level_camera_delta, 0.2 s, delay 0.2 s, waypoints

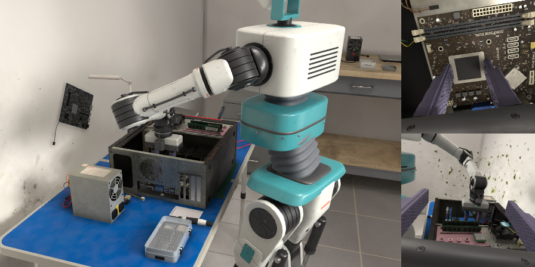R 120 386 1605, -49 0 -87, -87 0 49, 128. L -124 694 1286, 1 100 -1, 94 -1 -33, 50. Base. Camera 739, 0 38 93, 100 -1 0

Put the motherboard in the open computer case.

R500500500 L501505500501500501490 B500500500
